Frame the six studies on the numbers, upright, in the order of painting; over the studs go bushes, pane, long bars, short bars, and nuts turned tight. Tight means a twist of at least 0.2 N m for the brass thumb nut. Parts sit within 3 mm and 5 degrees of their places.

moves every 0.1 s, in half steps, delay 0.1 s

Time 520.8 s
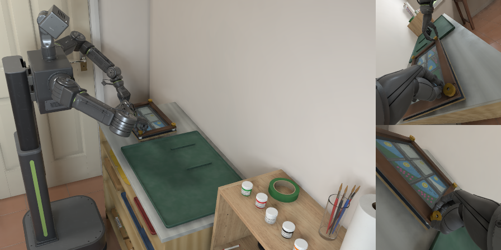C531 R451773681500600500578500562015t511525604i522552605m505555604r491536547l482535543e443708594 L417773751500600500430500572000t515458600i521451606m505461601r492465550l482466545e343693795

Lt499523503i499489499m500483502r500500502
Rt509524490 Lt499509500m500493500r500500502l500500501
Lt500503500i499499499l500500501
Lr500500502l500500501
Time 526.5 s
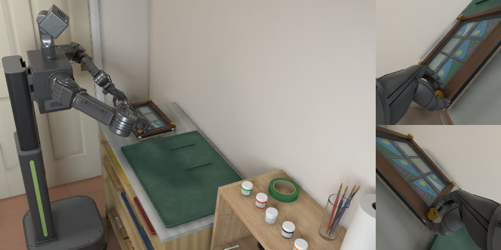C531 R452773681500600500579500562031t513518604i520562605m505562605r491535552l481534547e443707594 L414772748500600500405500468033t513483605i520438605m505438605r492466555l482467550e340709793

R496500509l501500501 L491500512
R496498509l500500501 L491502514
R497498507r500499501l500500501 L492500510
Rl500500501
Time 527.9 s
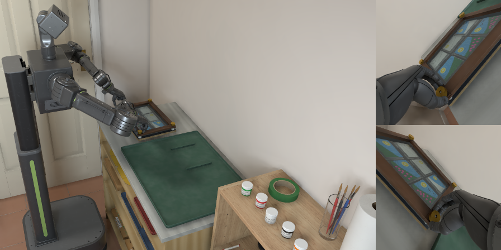C531 R451773683500600500579500562022t513521604i520555606m505554606r491534556l482533550e444708596 L413773750500600500405500468023t513479605i520443605m505444605r492466555l482467550e337708794

Rt500502500i500498499m500498499 Lt499501500i500504500m500499500
Rt501511498i499494499m500496498r500500498l500500499 Li500504500m500499500
Rt501516496i499492498m500494496l500500498 Li500504500
Rt501514496i499492498m500493497r500500497 Lt500495499i500501499m500503499
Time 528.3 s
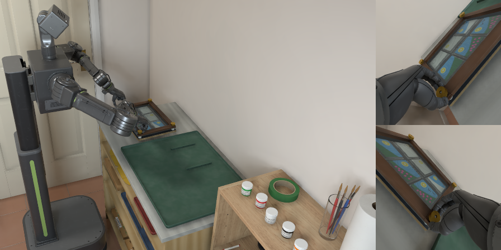C531 R451773683500600500579500562019t513522604i520554605m505552605r491534555l482533549e444708596 L413773750500600500405500468022t513480605i520446605m505444605r492466555l482467550e337708794

Rt501514496i499490497m500492497l501500498 Lt501490498i499503499m500506499r500500497l500500498
Rr500500498l501501498 Ll501500498
Rt501514496i498490497r500500498 Lt501490498i499505499m500506498
Rt501517495i498489497m499492497r500500498l500500498 Lt501488497i499506498m500507497r500500498l501499498
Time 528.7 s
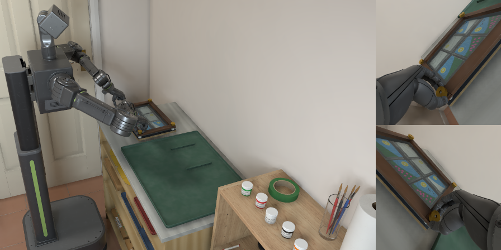C531 R451773683500600500579500562017t513522604i521554605m506552605r492534552l482534546e444708596 L413773750500600500405500468019t513478604i520447605m506446605r492466553l482467548e337708794

Rt502519494m499491496r500500498l500500498 Lt501486496i499507498m499508497r500500498
Ri498488496r500500498 Lr500500498l500500498
R497498501r500500498l500500498 L500498500r500500498l500500498
R501498503t502519494r500501498l500501498 L502498501r500500498
R507498503r500501498 L512498502
R519498505 L525498507500502500500r500500498l500500498
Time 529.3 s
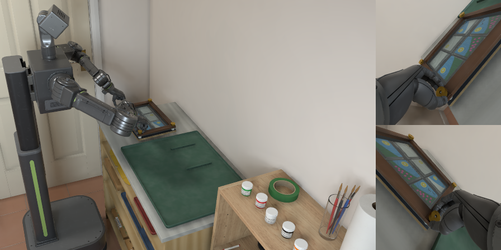C531 R451773683500600500579500562017t513522604i520553605m505551605r492534549l482534543e444708596 L413773750500600500405500468018t513478604i520448605m505447605r492466550l482466545e338708794

R533498508500502500500 L541498511t501484495r500499498
R546500513e509490514 L554498516500504500500t502480494l500499499
R553498514500504500500t502521493m500493497r500501499e509490514 L558498516t502478493i499506498m500507497l500499499
R553498514e509490514 L560498517501504498500r499499499
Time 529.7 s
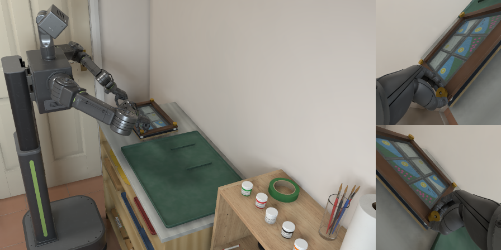C531 R456773684500600500579501561017t513522604i520553605m505550605r492535548l482535543e445707598 L418773752500600500405499469018t512479604i520449605m505448605r492465548l482466543e342709793

R553498514501504498500e509492516 L562498517t502478493
R551498513 L562498517501504498500m500508496
R551498513501504498500 L560498517
R547498512 L556498515
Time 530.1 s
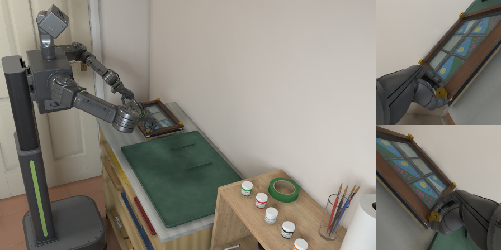C531 R464773687500600500580500560017t513522604i520553605m505550605r492536547l482535543e446706600 L428773755500600500404500471018t512479604i519449605m505448605r491464547l482465543e347708792

R541498511 L548498514500502500500e535490492
R529498507502502501500 L536498512e526492495
L523498507
R508498501
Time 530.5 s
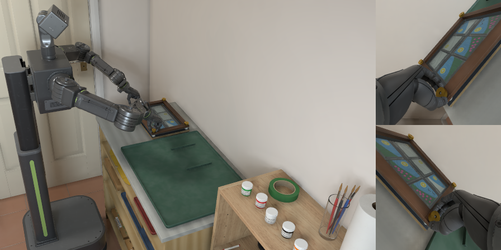C531 R471773688500600500581500559017t513522604i520553605m505550605r492536547l482535543e447706602 L435773757499600500404499472018t512479604i519449605m505448605r491464547l482465543e352707791

hold
hold
hold
hold
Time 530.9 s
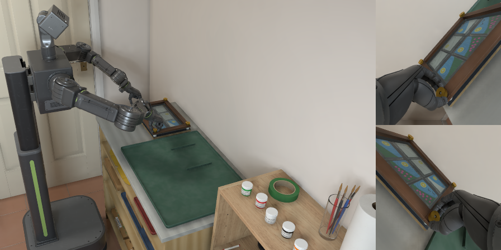C531 R471773689500600500581500558017t513522604i520553605m505550605r492536547l482535543e447706602 L436773758499600500404499472018t512479604i520449605m505448605r491464547l482465543e352707791

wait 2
Rt501517495i498491497m500495498 Lt501483495i499505498m500507497
Rt500506498i499496499m500498499 Lt500494499i500502500m500503499
Rt500499500i500501500m500501500 Lt500501500i500499500m499500500
Rt500499500 Lt500502500m500499500
Rt500498500i500502500m500501500 Lt500502500i500498500m500498500
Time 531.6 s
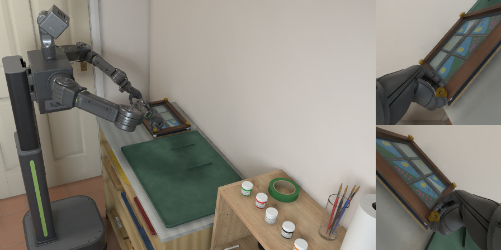C531 R472773689500600500581500558020t513520604i520555606m505552605r492536547l482535543e447706602 L436773758500600500404500472021t512480604i520447605m504446605r491464547l482465543e352707791

Rt500498500i500502500m500502500 Lt500502500i500498500m500498500
Rt500495500i500505500m500506500r500500501l500500501 Lt500504500i500494500m500494500r500500501l500500501
R498500499t500492500i500510500m500514500r500500503l500499503 Lt501507500i500490500m500490500r500500503l500500502
Rt500495500m500512500r500499503l501498503 Lt501505500i500490500m501491500r500501503l500501503
Rm500507500r500498505l500499503 Lr500501505l501502505
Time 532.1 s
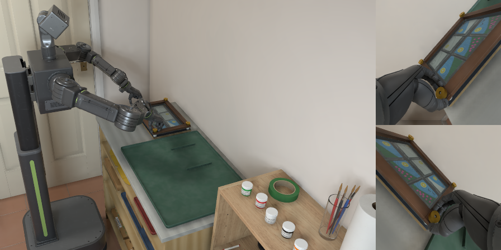C531 R471773689500600500581500558035t513514604i520562606m505562605r492536549l482534544e447706602 L436773757500600500404500472034t512486604i520439605m505438605r491465549l481465544e352707791

Rr500499503 Lr500501504l500501503
Rr500500503l500500501 Lr500500503l500500502
R498496499r500500503l500500501 L498496499r500500502l500500501
R498478499r500500502l500500501 L498478499r500500502l501500501
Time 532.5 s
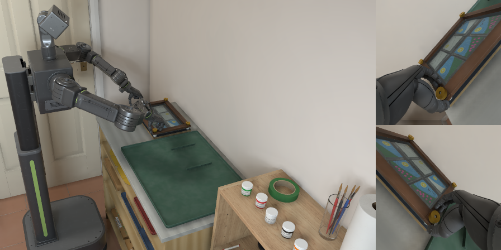C531 R471773689500600500581500558040t513513604i520565606m506565605r492534553l482534547e447706602 L436773757500600500404500472040t512487604i520435605m505435605r491466553l481467548e352707791

R498454495r500500502l500500501 L495454502l501500501
R497428480500504500500r500500501l500500501 L483426511501496498500l500500501
R498406461498508499500l501499503e492452459 L467406526501492498500l500500501
R497388435498512499500e481444437 L445388543500486500500
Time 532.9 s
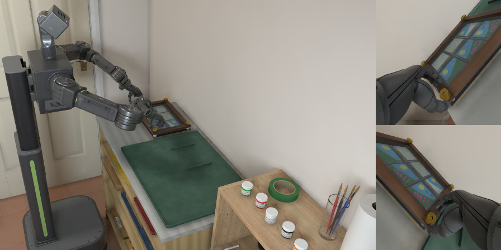C531 R471766687500600500582500558040t513513604i520566606m506565605r492534555l482533548e446702599 L435766758500600500404500471040t512487604i520435605m505435605r491466555l482467549e349703793

R497372413500516500500e469434419 L427374557500480500500
R495370402500520500500 L419370565500478500500
R495374402500520500500 L418376563500478500500
R494402421500516500500 L435402552499482502500
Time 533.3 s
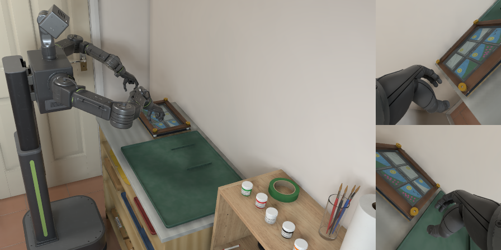C531 R471747674500600501586499550040t513513604i520566606m506565605r492534555l482533550e441692585 L425747767501600500408501462040t512487604i520435605m505435605r491466555l482467550e335694797

R497434445 L454434536499488502500
R498464471497506501500 L475464520
R501484487
hold
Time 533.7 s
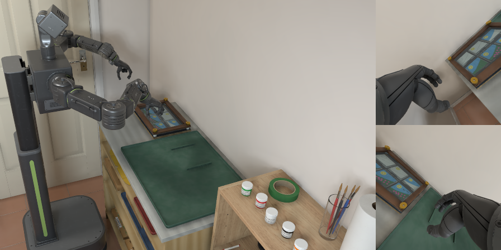C531 R471736666500600500589500545040t513513604i520566606m506565605r492534555l482533550e437689580 L417736773500600500410500456040t512487604i520435605m505435605r491466555l482467550e328691797

hold
hold
hold
hold
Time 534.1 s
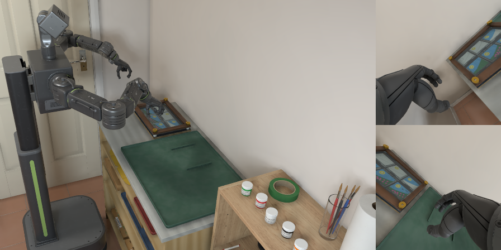C531 R471736666500600500589500545040t513513604i520566606m506565605r492534555l482533550e437689580 L417736773500600500410500456040t512487604i520435605m505435605r491466555l482467550e328691797

hold
hold
hold
hold
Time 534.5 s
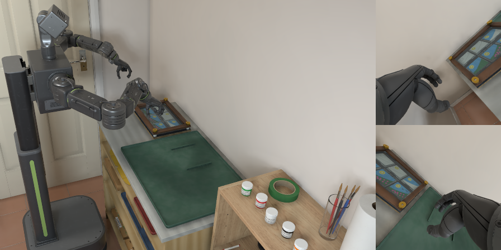C531 R471736666500600500589500545040t513513604i520566606m506565605r492534555l482533550e437689580 L417736773500600500410500455040t512487604i520435605m505435605r491466555l482467550e328691797

hold
hold
hold
hold
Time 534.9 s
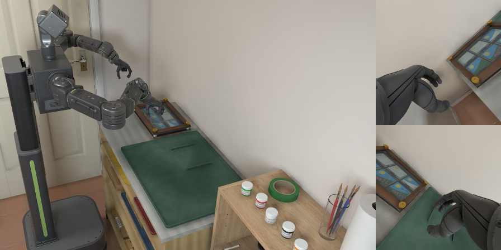C531 R471736666500600500589500545040t513513604i520566606m506565605r492534555l482533550e437689580 L417736773500600500410500456040t512487604i520435605m505435605r491466555l482467550e328691797

done
